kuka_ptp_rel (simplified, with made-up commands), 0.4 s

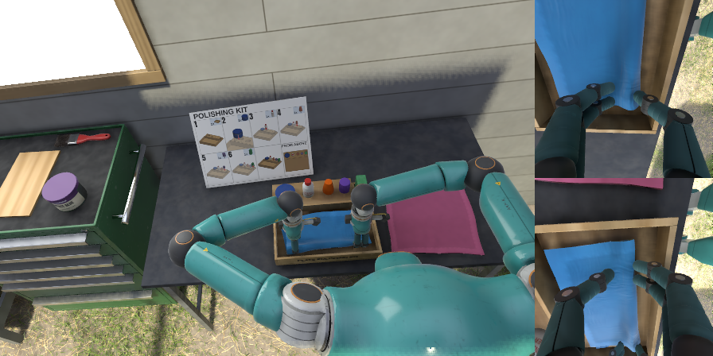R joints 92 25 -83 102 81 -82 -83, 357 45 53, 0 -1 -100, -100 1 0, 25, tips 0 -22 145, 12 20 146, -12 20 147. L joints 65 75 -65 127 -102 80 -114, 356 248 53, -1 0 -100, -100 1 1, 25, tips 0 22 146, 12 -20 147, -12 -20 147. Torso joints 470. Base. Camera -172 226 1141, 59 8 -81, -3 -99 -12

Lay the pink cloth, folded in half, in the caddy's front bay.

R: PTP_REL {A1 0.66, A2 0.35, A3 0.70, A4 -0.19, A5 0.92, A6 -0.55, A7 -0.54}
R: GRIP(32.0)
R: SET_thumb({thumb_x 0.0, thumb_y -4.5, thumb_z 0.0})
R: SET_index({index_x 0.0, index_y 3.2, index_z 0.0})
R: SET_middle({middle_x 0.0, middle_y 4.5, middle_z -0.5})
L: PTP_REL {A1 0.88, A2 0.18, A3 0.56, A4 -0.32, A5 1.25, A6 0.68, A7 -0.43}
L: GRIP(31.9)
L: SET_thumb({thumb_x 0.0, thumb_y 4.7, thumb_z 0.4})
L: SET_index({index_x 0.0, index_y -3.9, index_z 0.0})
L: SET_middle({middle_x 0.0, middle_y -3.6, middle_z 0.1})
